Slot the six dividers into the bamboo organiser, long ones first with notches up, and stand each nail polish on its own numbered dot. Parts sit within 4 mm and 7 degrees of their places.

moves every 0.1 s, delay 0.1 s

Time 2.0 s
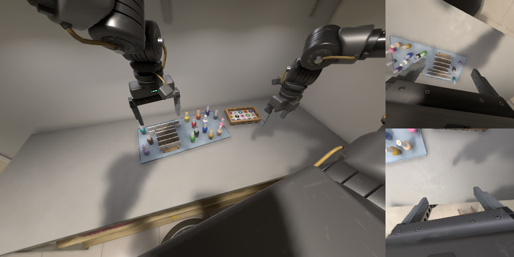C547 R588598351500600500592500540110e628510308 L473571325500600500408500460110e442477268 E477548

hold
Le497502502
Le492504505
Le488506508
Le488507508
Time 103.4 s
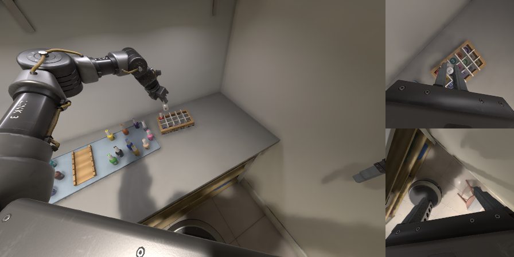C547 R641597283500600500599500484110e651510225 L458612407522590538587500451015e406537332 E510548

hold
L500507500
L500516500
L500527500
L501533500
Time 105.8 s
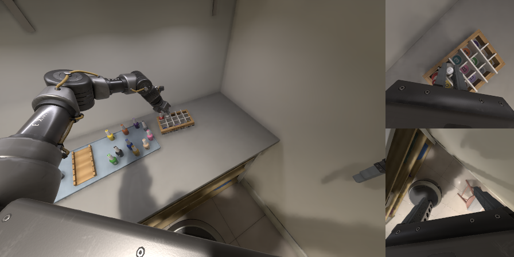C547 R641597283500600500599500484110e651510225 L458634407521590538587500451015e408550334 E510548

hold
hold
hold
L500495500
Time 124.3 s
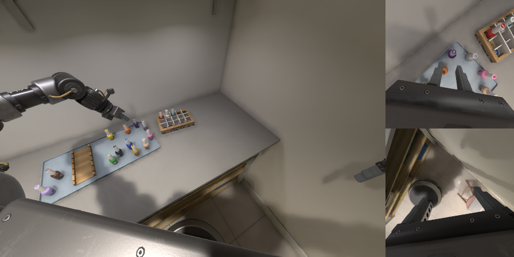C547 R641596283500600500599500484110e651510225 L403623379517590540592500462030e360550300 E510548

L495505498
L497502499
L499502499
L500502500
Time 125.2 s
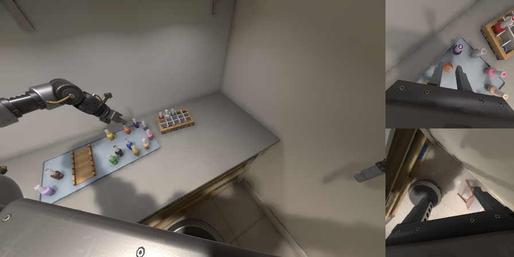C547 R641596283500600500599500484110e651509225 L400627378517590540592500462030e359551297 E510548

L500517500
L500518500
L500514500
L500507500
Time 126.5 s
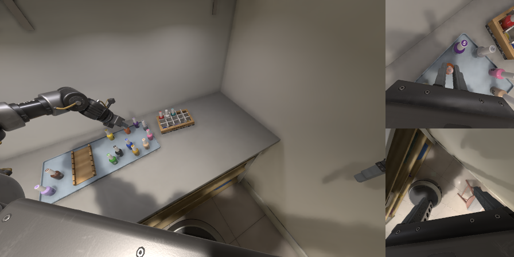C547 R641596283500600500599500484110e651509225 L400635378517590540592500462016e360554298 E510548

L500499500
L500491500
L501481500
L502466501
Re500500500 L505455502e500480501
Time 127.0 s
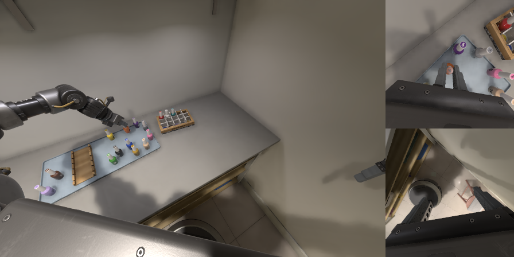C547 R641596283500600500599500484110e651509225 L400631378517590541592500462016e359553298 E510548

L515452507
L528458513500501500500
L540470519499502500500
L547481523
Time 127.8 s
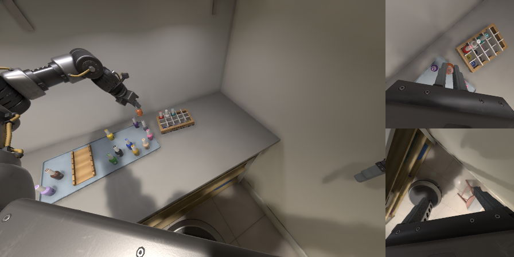C547 R641596283500600500599500484110e651509225 L426608390518590540591500459016e376542316 E510548

L551496524500502500500
L552497524500502500500
L551497524501502500500e548494522
L551498523501502500500
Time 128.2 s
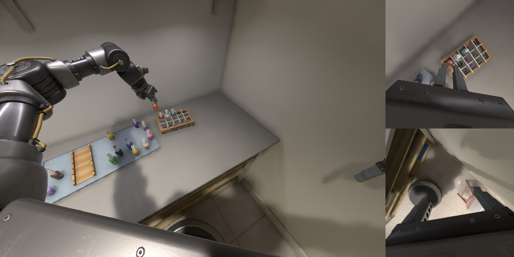C547 R641596283500600500599500484110e651509225 L448606401519590539590500456016e395541328 E510548

L550501523501502500500
L547506522500502500500
L537510517
L526510512
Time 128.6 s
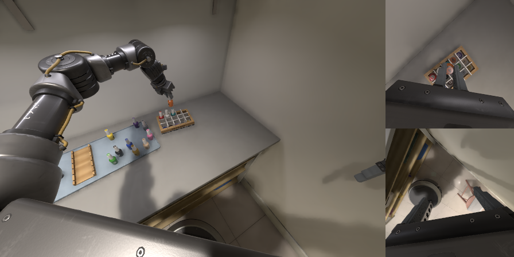C547 R641596283500600500599500484110e651509225 L468607410520590538588500453016e417540336 E510548

L513508506
L505505503
L501502501
L500501500
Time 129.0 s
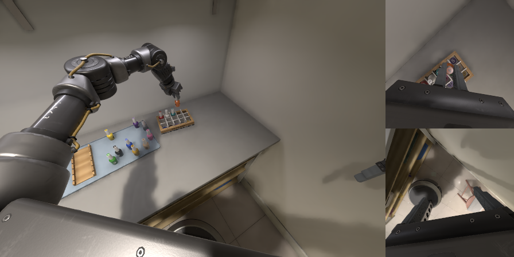C547 R641596283500600500599500484110e651509225 L476610414520590538588500453016e427542337 E510548

L500501500
L500501500
hold
hold
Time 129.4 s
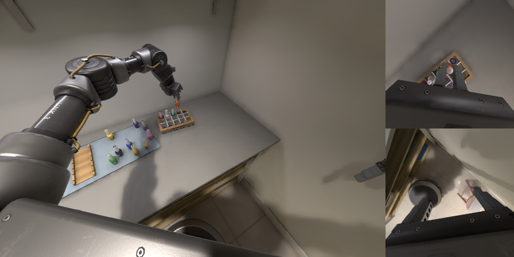C547 R641596283500600500599500484110e651509225 L476611414520590538588500453016e427542338 E510548

L500507500
L500515500
L501526499500501500500
L501533499
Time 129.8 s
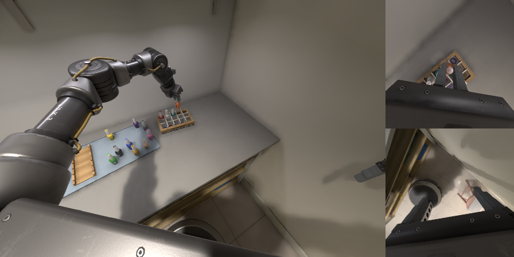C547 R641596283500600500599500484110e651509225 L476615414520590538588500453016e427544338 E510548

L500533500
L499529500
L500524499
L500519500
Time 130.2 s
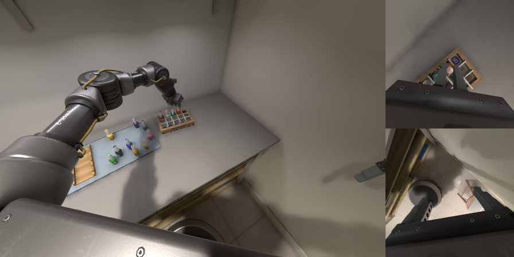C547 R641596283500600500599500484110e651509225 L476628414521590538588500452016e428552338 E510548

L500512500
L500506500
L499503499
hold
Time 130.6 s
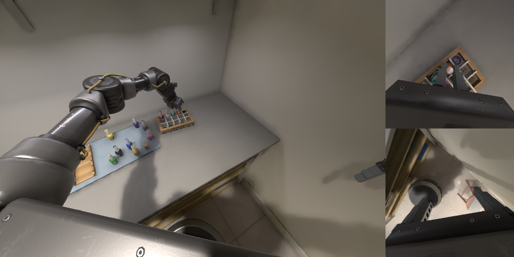C547 R641596283500600500599500484110e651509225 L476633414521590538588500452016e429556338 E510548

hold
hold
L500501500500500500510
L500501500500500500508
hold
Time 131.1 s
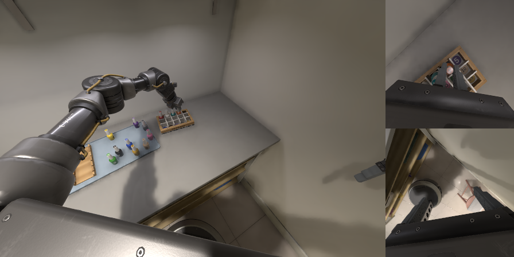C547 R641596283500600500599500484110e651509225 L476633414521590539588500452016e428556338 E510548

hold
L500498500
L500492500
L499484499
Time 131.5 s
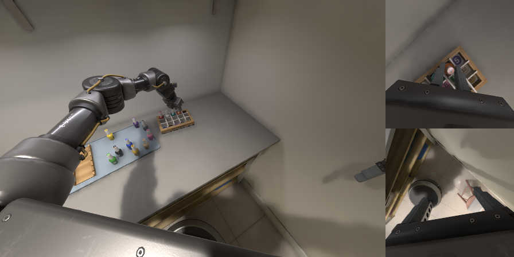C547 R641596283500600500599500484110e651509225 L476633414521590539588500452024e428556338 E510548

L496474498
L491468497500499500507
L478470493500498500500
L464478488501498500500
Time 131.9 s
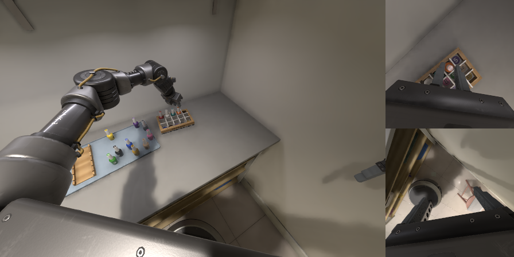C547 R641596283500600500599500484110e651509225 L475624413521590539588500453024e425550337 E510548

L453489484501498499500
L449498483501497499500
L449506483501497499500
L451508484501497499500
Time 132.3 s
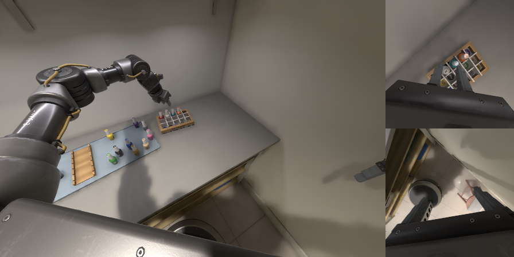C547 R641596283500600500599500484110e651509225 L457618407520589541590500456031e405547333 E510548

L451509483501497499500
L451509483501497499500
L450509483501497500500e460502474
L451508483501498500500
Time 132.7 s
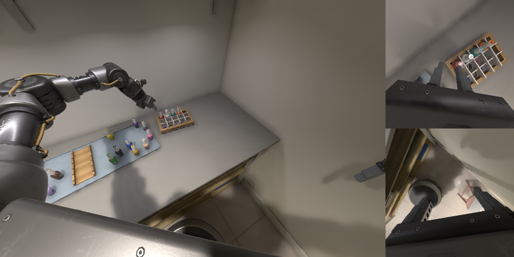C547 R641596283500600500599500484110e651509225 L437621400519588544592500460031e385550323 E510548

L452508484501498499500
L455509485501498499500
L466506488501498500500
L476504491501498500500
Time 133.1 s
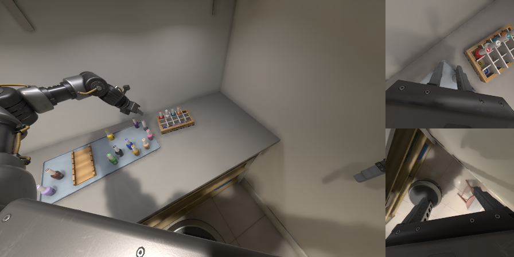C547 R641596283500600500599500484110e651510225 L417625394518587546593500463031e371552312 E510548

L487502496
L493502498
hold
L499502499
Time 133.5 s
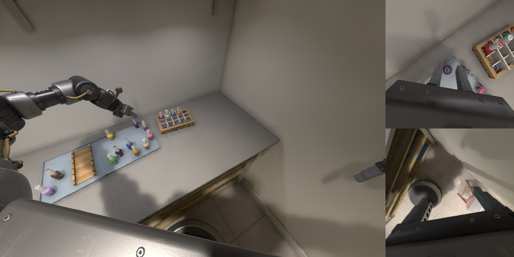C547 R641596283500600500599500484110e651510225 L410626391518587547593500465031e367553307 E510548

hold
hold
L500500500
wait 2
L500505500
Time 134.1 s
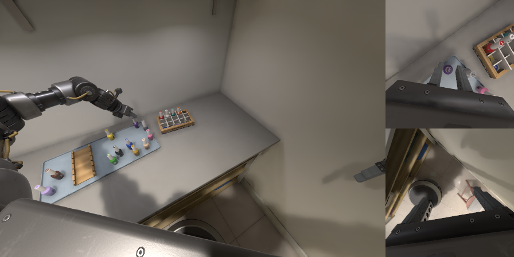C547 R641596283500600500599500484110e651510225 L410627391518587547594500465031e367553307 E510548

L500511499
L500516499
L500516500
L500513500
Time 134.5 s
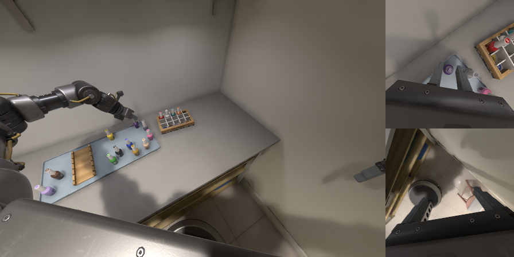C547 R641596283500600500599500484110e651510225 L410632391518587547594500465031e367555307 E510548

L501507500
L501503499
hold
hold
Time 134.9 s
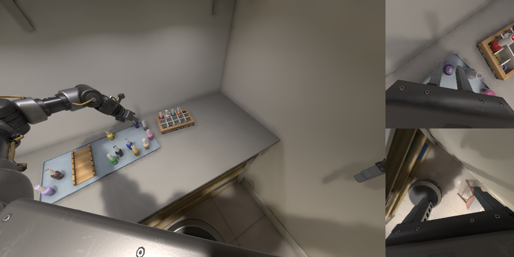C547 R641596283500600500599500484110e651510225 L410635391518587547594500465031e367556308 E510548

L500500500500500500469
hold
hold
hold
L500498500
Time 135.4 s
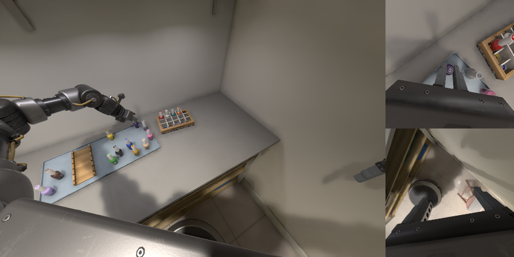C547 R641596283500600500599500484110e651510225 L410635391518587547594500465016e367557308 E510548

L500492500
L500482500
L501468500
L504456502
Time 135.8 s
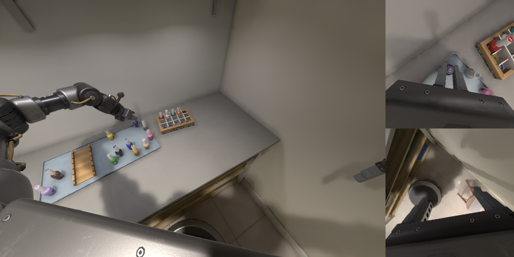C547 R641596283500600500599500484110e651510225 L410632391518587547593500465015e367555307 E510548

Re500501500 L515454505500501500500e507477508
L528459510
L540469515500502500500
L547480517
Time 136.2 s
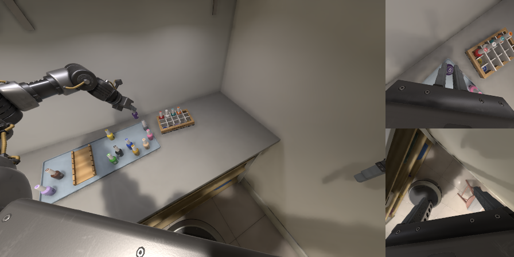C547 R641596283501600500599500484110e651510225 L416614393518586547593500464015e370547310 E510548

L550488518499502500500
L550492518500502500500
L551495518500503500500
L552496518501503500500
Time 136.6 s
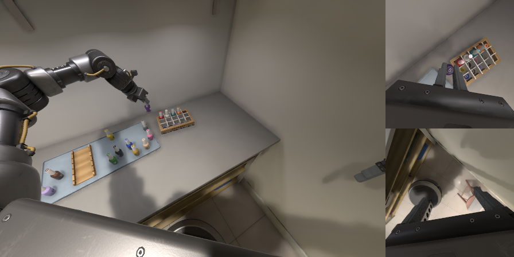C547 R641596283500600500599500484110e651510225 L436608400520587546592500461015e383543322 E510548

L552495518
L551495518500502500500
L552496518500503500500
L551498518
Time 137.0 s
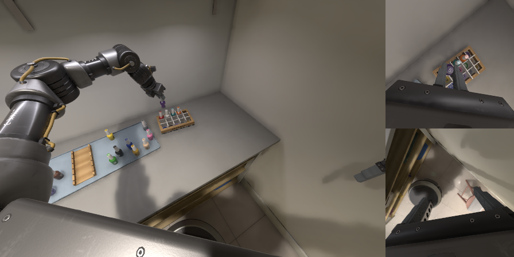C547 R641596283500600500599500484110e651510225 L457606408521587545591500458015e402542331 E510548

L550502517501502500500
L546506516501502500500
L536509512
L524509509500501500500
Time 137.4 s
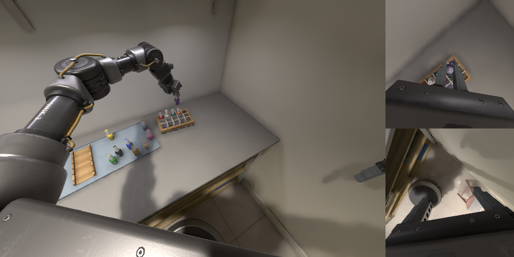C547 R641596283500600500599500484110e651510225 L478607415523587544589500455015e424542337 E510548

L512507505
L505504502
L501502500
L500502500
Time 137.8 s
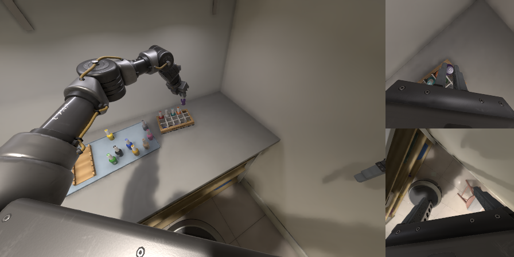C547 R641596283500600500599500484110e651510225 L485610418523587544589500454015e433544338 E510548

hold
hold
hold
hold
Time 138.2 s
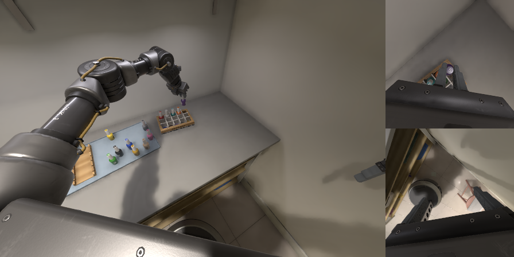C547 R641596283500600500599500484110e651510225 L485610418523587544589500454015e433545338 E510548

hold
L500507499
L500516499
L500527500
L499534500
L500534500
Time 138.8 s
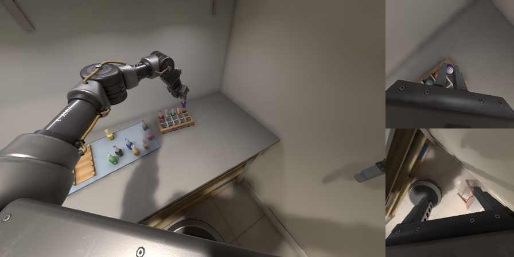C547 R641596283500600500599500484110e651510225 L485616418523587544589500454015e433548338 E510548

L500529499
L500524499
L500519500
L500513500
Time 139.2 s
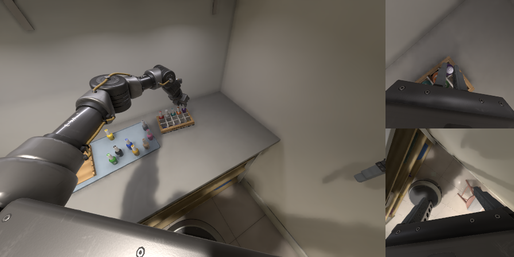C547 R641596283500600500599500484110e651510225 L485629418523587544589500454015e434556338 E510548

L500506500
hold
L499501500
L499501500500500500500
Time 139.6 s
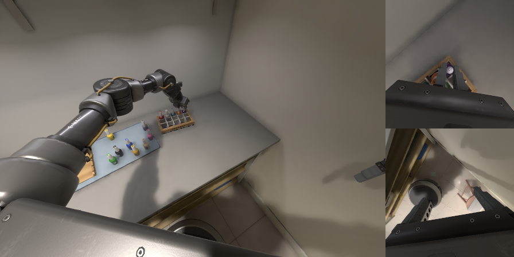C547 R641596283500600500599500484110e651510225 L485633418523587544589500454015e435558338 E510548

hold
L499501500500500500510
L499501500500500500509
hold
hold
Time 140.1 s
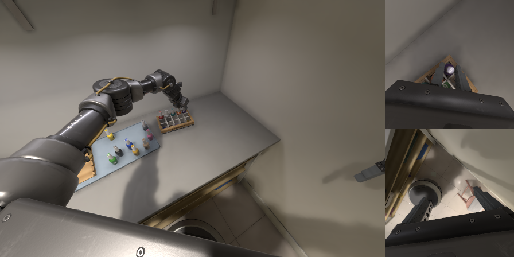C547 R641596283500600500599500484110e651510225 L485633418523587544589500454024e435558338 E510548

L501498500
L501491500
L499483499
L491474496
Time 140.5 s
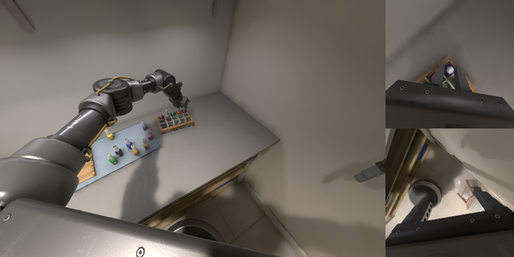C547 R641596283500600500599500484110e651510225 L485632418523587544589500454024e435558338 E510548

L482469492500499500506
L468476484499498500500e457480496
L456485479499497500500e447486493
L448496476499497501500
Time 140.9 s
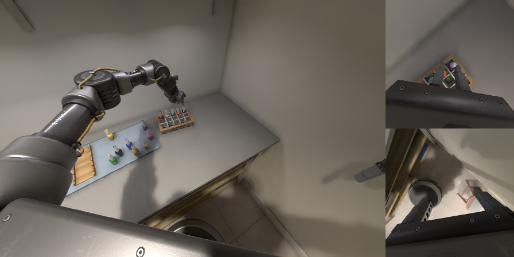C547 R641596283500600500599500484110e651510225 L478621414522587545589500455025e423550337 E510548

L447501475499497501500
L448504474498498500500
L449504475498497500500
L449505475498497500500
